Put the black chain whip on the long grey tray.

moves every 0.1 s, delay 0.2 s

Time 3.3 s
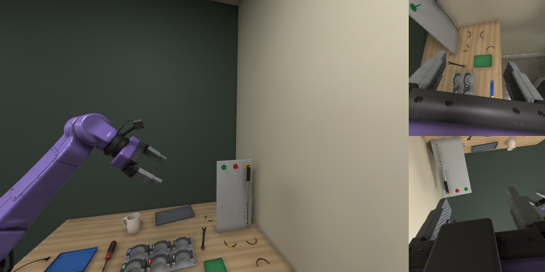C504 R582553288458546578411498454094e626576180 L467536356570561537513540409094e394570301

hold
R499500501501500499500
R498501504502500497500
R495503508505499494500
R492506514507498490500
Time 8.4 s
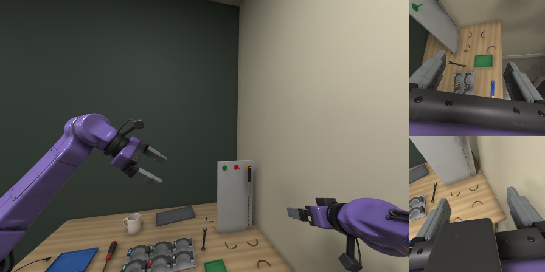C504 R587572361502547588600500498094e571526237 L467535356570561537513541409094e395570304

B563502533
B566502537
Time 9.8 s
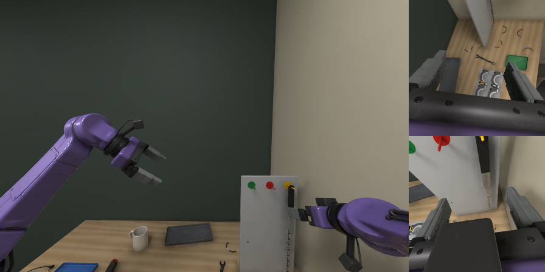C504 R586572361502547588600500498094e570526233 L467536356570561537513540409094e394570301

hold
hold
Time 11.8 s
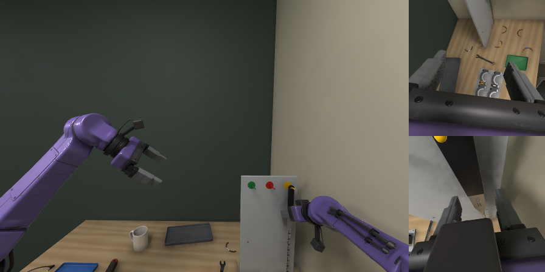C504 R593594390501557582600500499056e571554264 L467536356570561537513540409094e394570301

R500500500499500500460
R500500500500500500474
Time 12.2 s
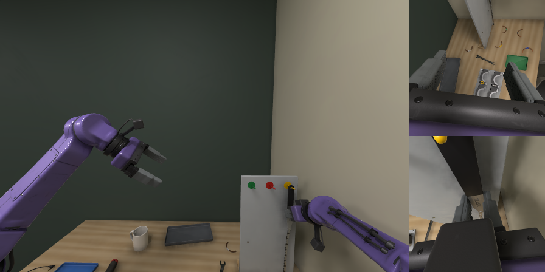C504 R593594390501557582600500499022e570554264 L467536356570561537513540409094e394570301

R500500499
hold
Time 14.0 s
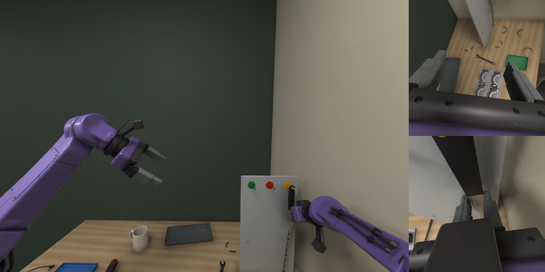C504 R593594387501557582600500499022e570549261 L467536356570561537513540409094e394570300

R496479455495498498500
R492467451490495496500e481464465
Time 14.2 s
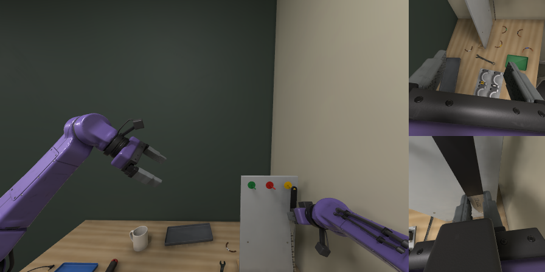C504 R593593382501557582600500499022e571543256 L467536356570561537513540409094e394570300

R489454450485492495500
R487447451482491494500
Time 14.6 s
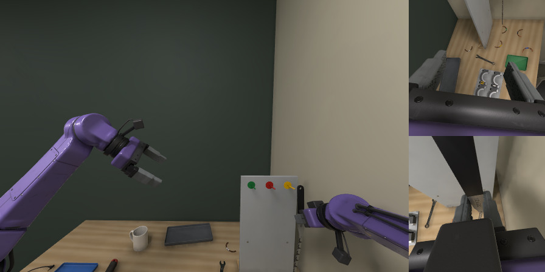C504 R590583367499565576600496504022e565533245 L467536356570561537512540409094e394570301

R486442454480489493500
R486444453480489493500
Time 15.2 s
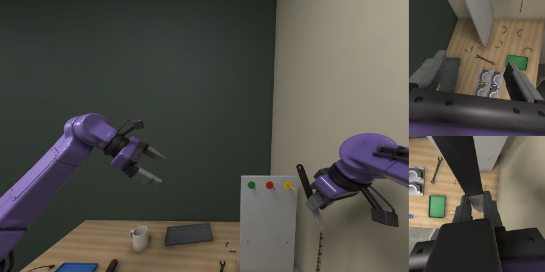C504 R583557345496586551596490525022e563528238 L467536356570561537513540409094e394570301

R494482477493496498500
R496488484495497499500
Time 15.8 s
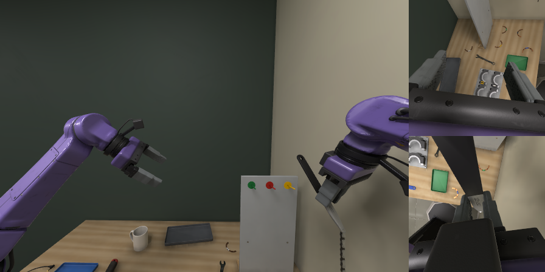C504 R580547334496592540594490533022e563527236 L467536356570561537513540409094e394570301

hold
hold
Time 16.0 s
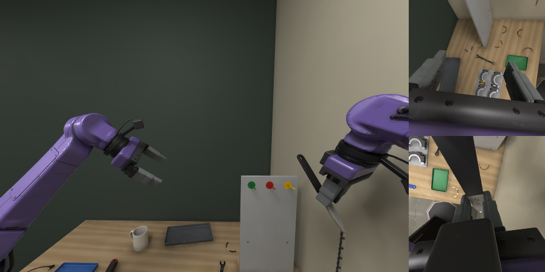C504 R580547334495592539594490533022e563527236 L467536356570561537513540409094e394570300

hold
hold
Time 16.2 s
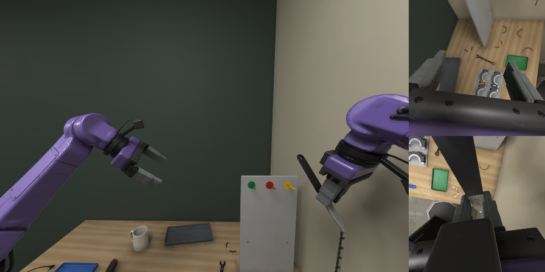C504 R580547334495592539594490533022e563527236 L467536356570561537513540409094e394570300

hold
hold
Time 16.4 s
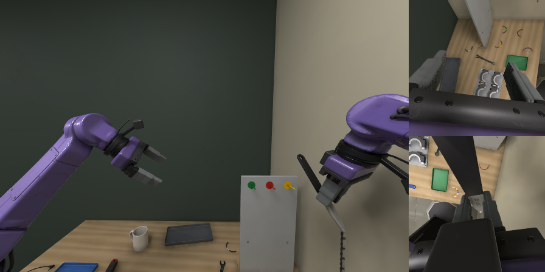C504 R580547334496592539594490533022e563527236 L467536356570561537513540409094e394570301

hold
hold
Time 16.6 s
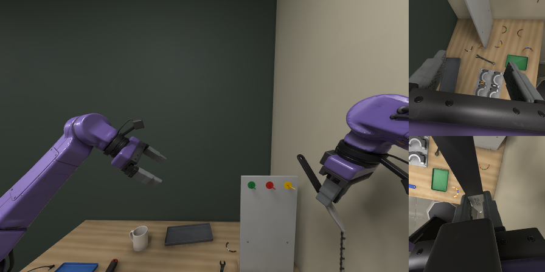C504 R580547334496592539594490533022e563527236 L467536356570561537513540409094e394570300

hold
hold
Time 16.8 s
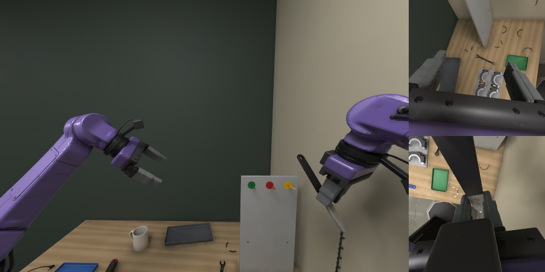C504 R580547334496592539594490533022e563527236 L467536356570561537513540409094e394570300

hold
B501500503
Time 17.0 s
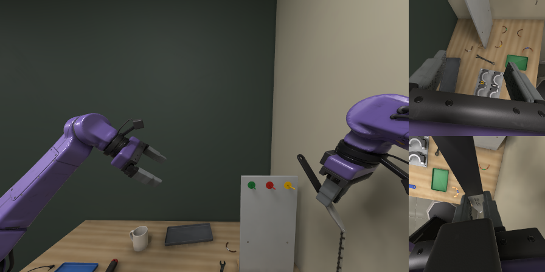C504 R580547334496592539594490533022e563527236 L467536356570561537513540409094e394570300

B502500508
B504500516
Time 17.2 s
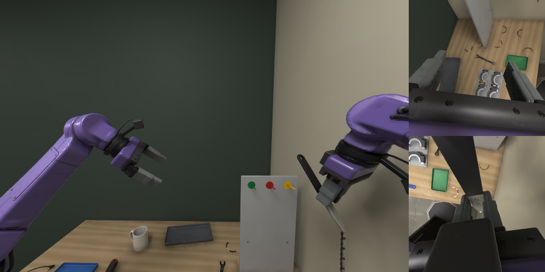C504 R580547334496592539594490533022e563527236 L467536356570561537513540409094e394570301

B506500524
B509500532
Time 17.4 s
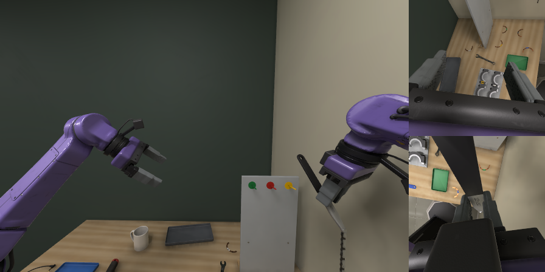C504 R580547334495592539594490533022e563527237 L467536356570561537513540409094e393570300

R498500501 L498500500 B511500538
B512500545
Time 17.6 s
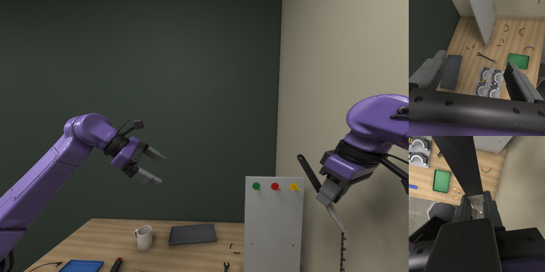C504 R580547334495592539594490533022e563527238 L467536356570561537513540409094e393570300

B513501551
B515501557
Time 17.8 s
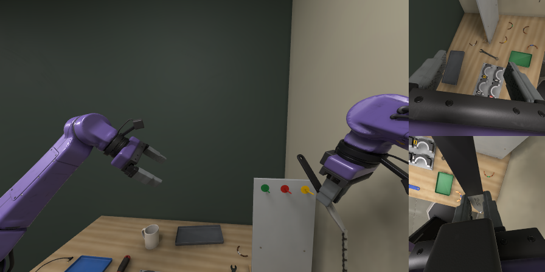C504 R580547334496592539594490533022e563527238 L467536356570561537513540409094e392570299

B517501562
R499499500 B519501567
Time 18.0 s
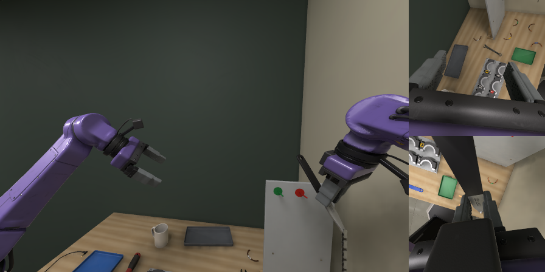C504 R580548334495592539594490533022e563527238 L467536355570561537512540409094e392570299

L499501501 B520501572
B521501576
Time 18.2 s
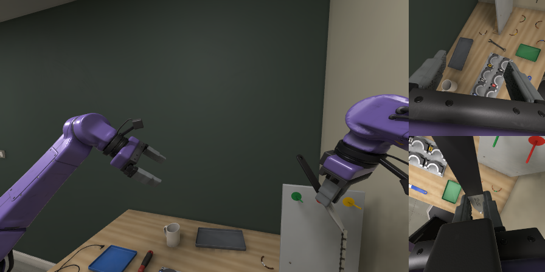C504 R580547334496592539594490533022e563527239 L467536355570561537513540409094e392570299

R499499500 B521502581
B522502585
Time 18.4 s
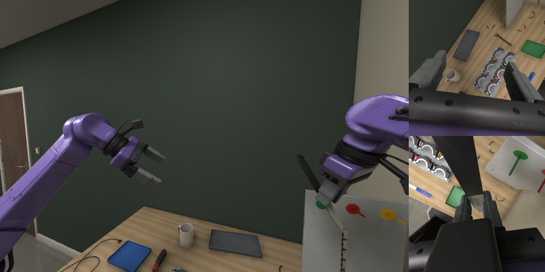C504 R579548334495592539594490533022e563527239 L467536355570561537513540409094e391570298

B523502587
B524502587
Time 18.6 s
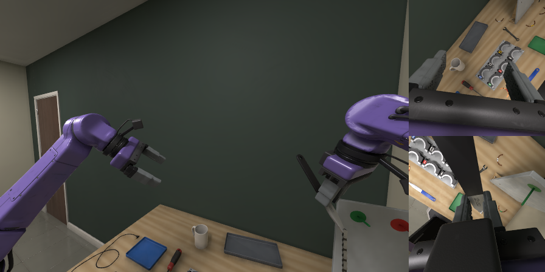C504 R579548334495592539594490533022e563527239 L466536356570561537512540409094e391570298

B525502590
B525502591
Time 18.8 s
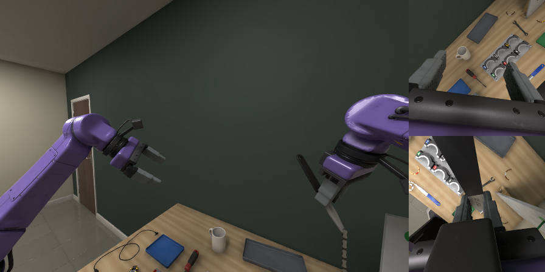C504 R579547334496592539594490533022e563527240 L466536356570561537513540409094e392570298

R499499500 B525502591
B525502591
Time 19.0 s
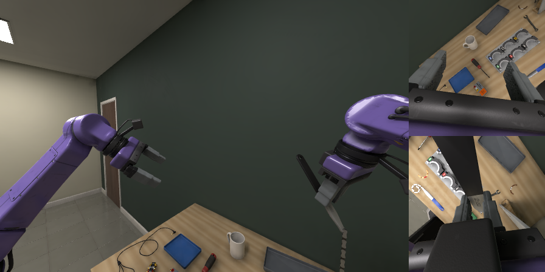C504 R579547334495592539594490533022e563527240 L466536356570561537513540409094e391570298

B524502590
L499499499 B524502589
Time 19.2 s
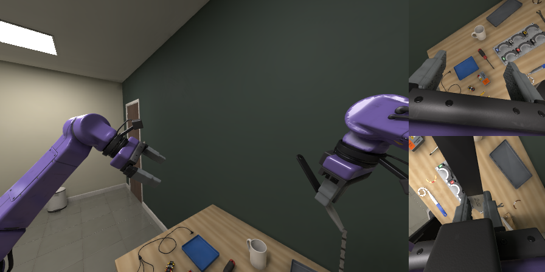C504 R579547334495592539594490533022e563527240 L466536356570561537513540409094e391570298

B523502587
B523502584
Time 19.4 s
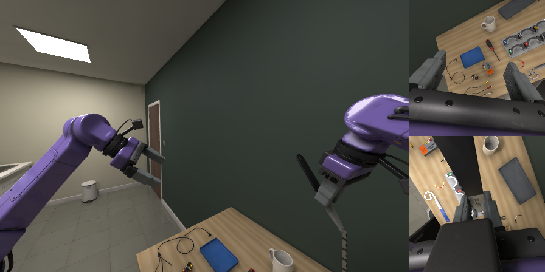C504 R579547334495592539594490533022e563527239 L466536356570561537513540409094e391570298

B522502580
R500499499 B521502576
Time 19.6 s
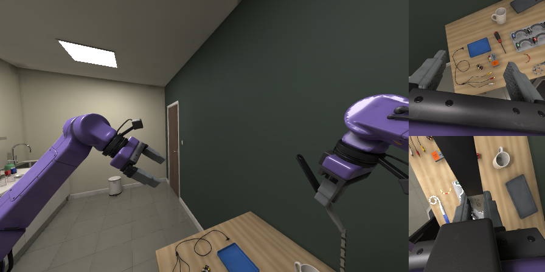C504 R579547334496592539594490533022e563527239 L466536355570561537513540409094e391570298

B520502572
B519502567
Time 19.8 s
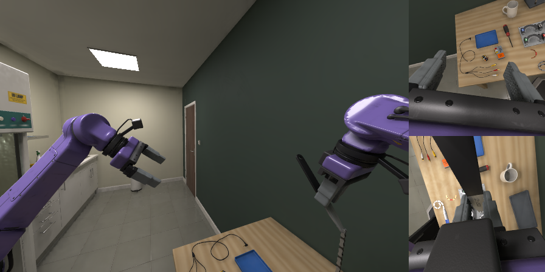C504 R579547334496592539594490533022e563527239 L466536355570561537513540409094e392570298

B517502562
L501500499 B515501556
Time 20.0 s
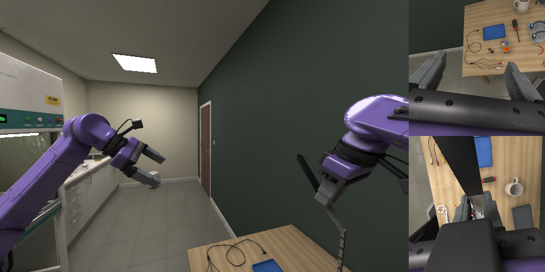C504 R579547334496592539594490533022e563527236 L466536355570561537513540409094e394570300

R501499498 B514501550
B512501545
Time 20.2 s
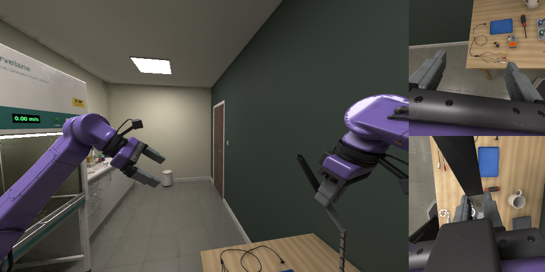C504 R579548334496592539594490533022e563527238 L466536355570561537513540409094e392570299

B510501539
L501499499 B508501532
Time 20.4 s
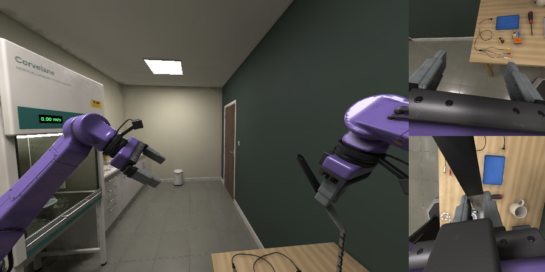C504 R579547334496592539594490533022e563527238 L467536355570561537513540409094e393570299

L501499499 B507501524
B505501518
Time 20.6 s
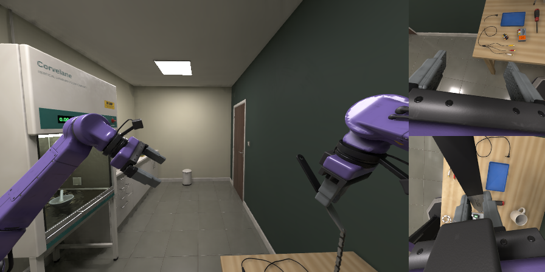C504 R580547334496592539594490533022e563527237 L467536355570561537513540409094e393570299

R502499498 L502500500 B503501510
hold
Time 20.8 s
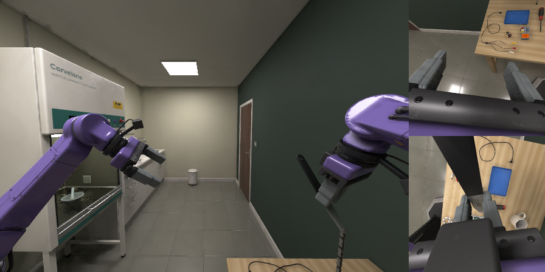C504 R580547334496592539594490533022e564527237 L467536356570561537513540409094e394570300

hold
hold
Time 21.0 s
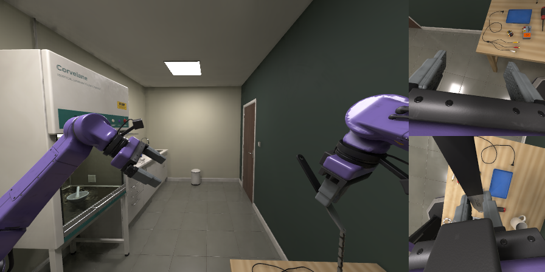C504 R580547334496592539594490533022e564527236 L467536356570561537513540409094e394570300

hold
hold
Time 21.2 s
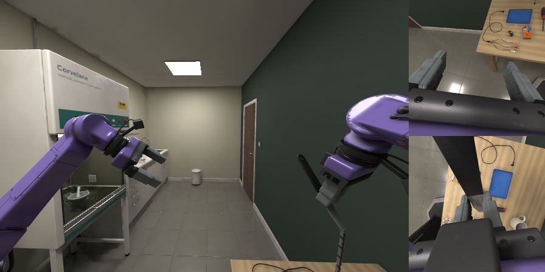C504 R580547334496592539594490533022e563527236 L467536356570561537513540409094e394570300

B500500500
hold
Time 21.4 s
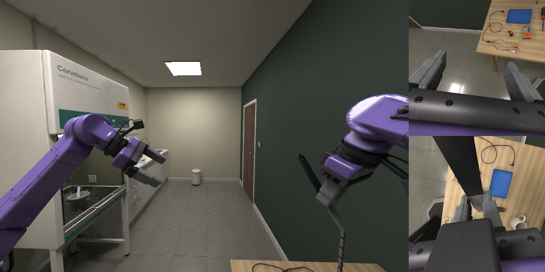C504 R580547334496592539594490533022e563527236 L467536356570561537513540409094e394570301

hold
hold
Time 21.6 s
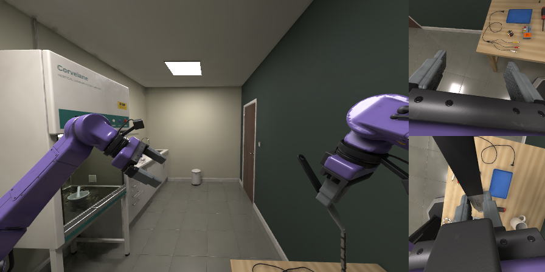C504 R580547334496592539594490533022e564527236 L467536356570561537513540409094e394570300

hold
R503500500500500499500
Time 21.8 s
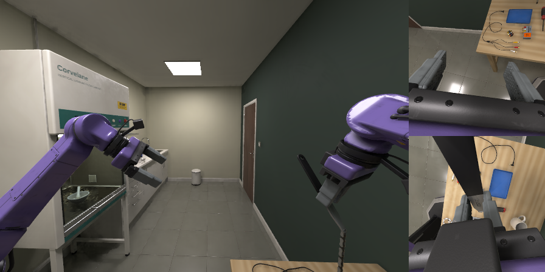C504 R580547334496592539594490533022e563527236 L467536356570561537513540409094e394570300

R506501500500501498500
R513502499499502495500
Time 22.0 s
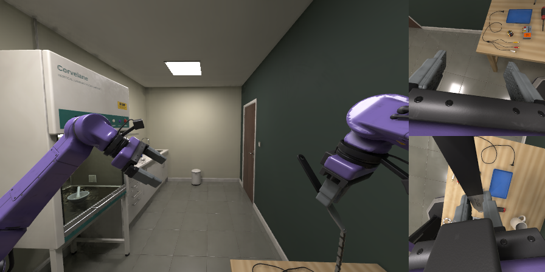C504 R580547334496592539594490533022e563527236 L467536356570561537513540409094e394570301

R521504498499504493500
R530506496498505490500
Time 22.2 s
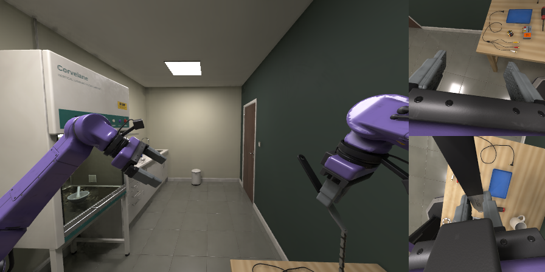C504 R581548334497592539594489533022e563527236 L467536356570561537513540409094e394570300

R539509494497506487500
R549513489494507485500
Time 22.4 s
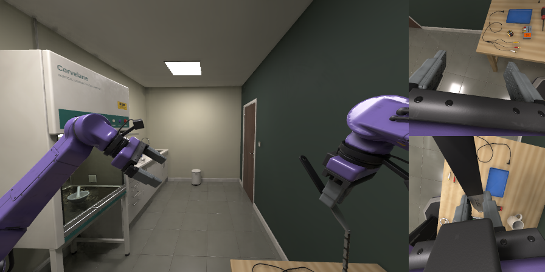C504 R584548334501592539594486531022e563527237 L467536356570561537513540409094e394570300

R557518484492508483500
R562522477489509482500
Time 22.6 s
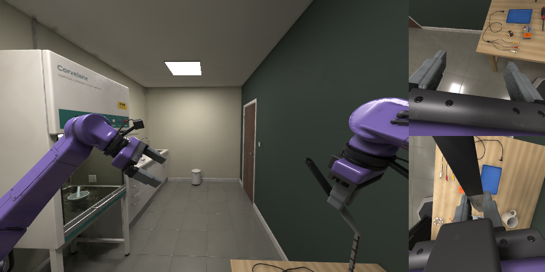C504 R591550333509593537594480528022e563527237 L467536356570561537513540409094e394570300

R564525472487509482500
R563527466486509483500
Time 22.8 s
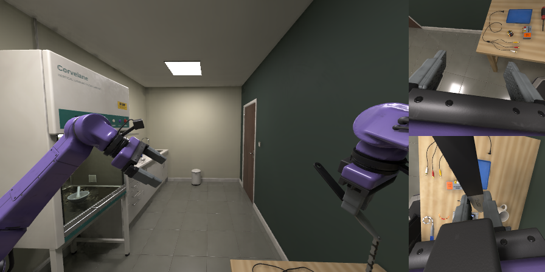C504 R600553331519593532593472525022e563527237 L467536356570561537513540409094e394570300

R561528462484509484500
R558530458483509486500
